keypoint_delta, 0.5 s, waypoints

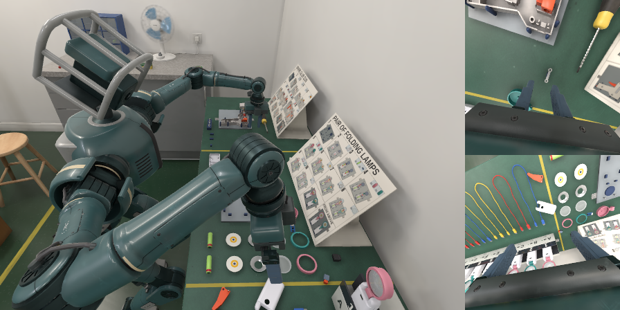R 93 408 257, 25 97 -1, 6 0 100, 110. L 136 617 1063, 0 100 1, 99 0 10, 34. Base. Camera 695, 2 61 79, 100 -4 0

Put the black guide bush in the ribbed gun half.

R500500500 L547500302500499502501499493 B500500500
